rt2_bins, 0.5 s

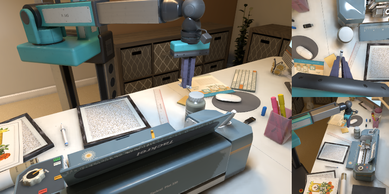R 200 746 130, -2 -2 -100, 52 -86 1, 9. Camera 919 828 473, -83 -29 -49, -31 95 -3

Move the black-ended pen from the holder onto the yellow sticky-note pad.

0 82 140 86 99 177 115 255
